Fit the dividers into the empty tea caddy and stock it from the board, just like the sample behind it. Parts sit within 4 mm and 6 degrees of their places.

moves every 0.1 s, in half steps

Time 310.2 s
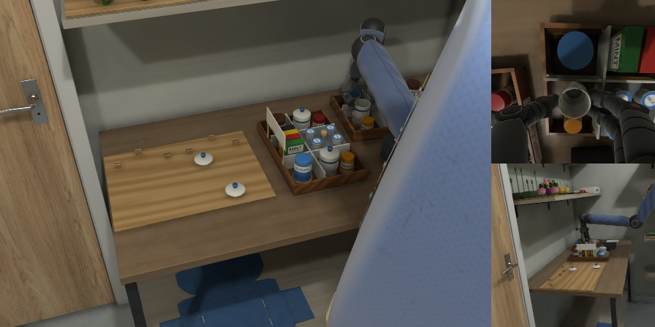C539 R596738620500600500599500516046t500466676i515535678m485533678e604688492

Rt500499500i500499500m500499500
Rt500499500i500502500m500502500
Rt500498500i500503500m500503500
Rt500497500i500504500m500504500
hold
Ri500501500
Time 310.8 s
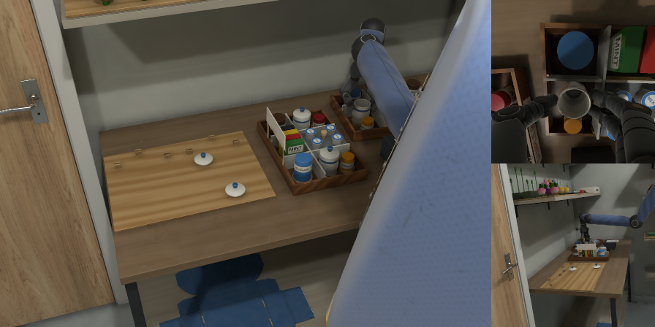C539 R596738620500600500599500516055t500461677i515539678m485537678e604688492

hold
Rt500499500m500501500
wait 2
R500478497
R498460497
R490444497
R479442499
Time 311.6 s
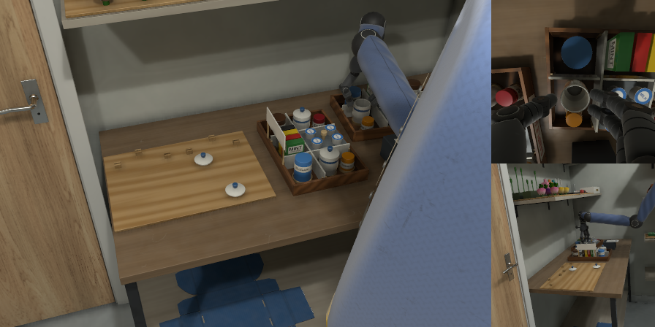C539 R595732620500600501599500516056t500460677i515539678m485538678e606687493

R463448501
R446462502t500504500i500496500m500496500
R426478503t500512500i500488500m500489500
R410488503t500512500i500488500m500489500
R399494501t500512500i500488500m500489500
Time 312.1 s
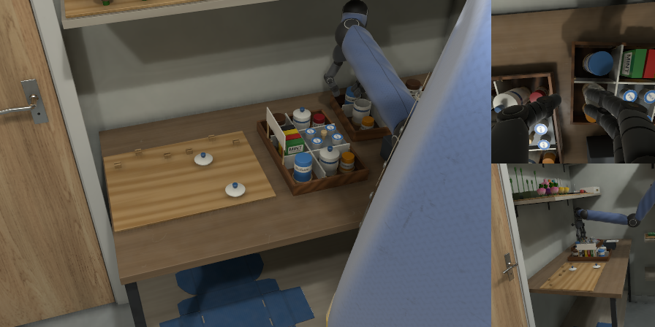C539 R581724621500600500599500516042t500468677i515532678m485532678e601684497

R393496501499500498500t500504500
R393496498t500507498i500495498m500495499
R394494495t500503500i500497500m500498500
R393496491t500504500i500496500m500496500
R391496485500500500500m500497501
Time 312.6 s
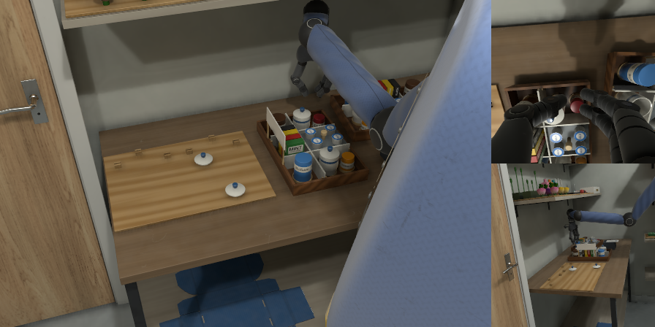C539 R554724621502600499599498516022t500478676i515522678m485523677e588680501

R391496479t500502500i500498500m500499500
R394496477502500499500t500511496i500492497m500492497
R397498467t500500501i500500501m500499500
R398496461t500497501i500501501m500500501
R401496456500500500500t500495502
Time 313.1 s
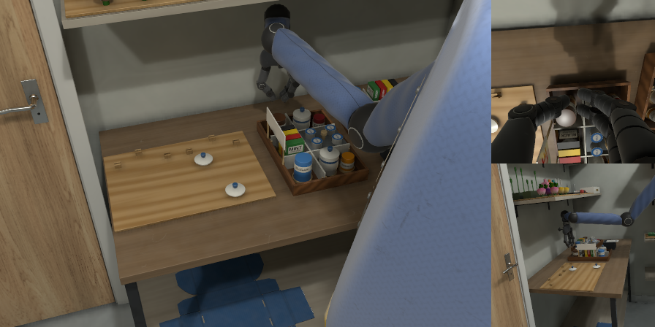C539 R523724614503600499599497516014t500482676i515518678m485518677e575678500

R405496451
R407496444500498500500
R410496439502500499500
R412496432
R417498428500500500500
